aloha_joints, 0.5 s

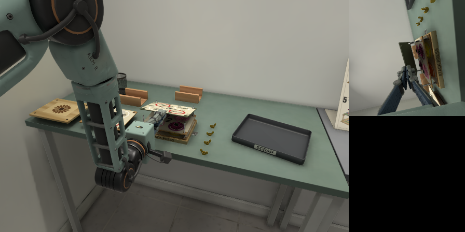R joints 10 59 2 117 -15 -86 -91, 687 -22 102, 99 11 -1, 0 0 -100, 2. Torso joints 303. Base. Camera 118 -325 478, 79 35 -51, 42 -91 1
[0.168, 1.029, 0.031, 2.047, -0.263, -1.494, -1.583, 0.01, 0.303, 0.000, 0.000, 0.000]

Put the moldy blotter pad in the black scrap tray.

[0.166, 1.029, 0.032, 2.031, -0.263, -1.480, -1.579, 0.00, 0.303, 0.000, 0.000, 0.000]
